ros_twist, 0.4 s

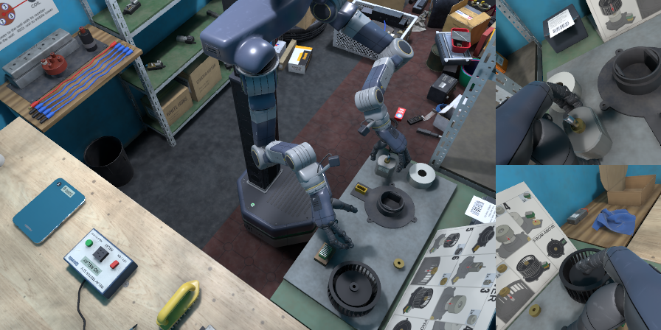R 513 -409 1067, 73 24 -64, 32 -95 0, 94, tips 15 -8 124, 23 100 126, 7 102 125, -10 40 66, -21 39 59. L 490 -86 966, 1 -17 -99, -100 -8 0, 72, tips 15 -3 124, 24 -90 126, 6 -90 125, -10 -41 66, -21 -38 59. Base. Camera 635 -886 2060, -40 41 -82, 80 59 -10

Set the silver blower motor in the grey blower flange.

right_twist: {linear: {x: 0.000, y: 0.000, z: 0.000}, angular: {x: 0.00, y: 0.00, z: 0.00}}
right_gripper: {position: 0.094}
right_thumb: {thumb_x: 0.000, thumb_y: 0.000, thumb_z: 0.000}
right_index: {index_x: 0.000, index_y: 0.000, index_z: 0.000}
right_middle: {middle_x: 0.000, middle_y: 0.000, middle_z: 0.000}
right_ring: {ring_x: 0.000, ring_y: 0.000, ring_z: 0.000}
right_little: {little_x: 0.000, little_y: 0.000, little_z: 0.000}
left_twist: {linear: {x: 0.003, y: -0.004, z: 0.006}, angular: {x: 0.00, y: 0.00, z: 0.00}}
left_gripper: {position: 0.053}
left_thumb: {thumb_x: 0.000, thumb_y: -0.034, thumb_z: 0.000}
left_index: {index_x: 0.000, index_y: 0.029, index_z: 0.002}
left_middle: {middle_x: 0.000, middle_y: 0.031, middle_z: 0.002}
left_ring: {ring_x: 0.000, ring_y: 0.000, ring_z: 0.000}
left_little: {little_x: 0.000, little_y: 0.000, little_z: 0.000}
cmd_vel: {linear: {x: 0.000, y: 0.000}, angular: {z: 0.000}}
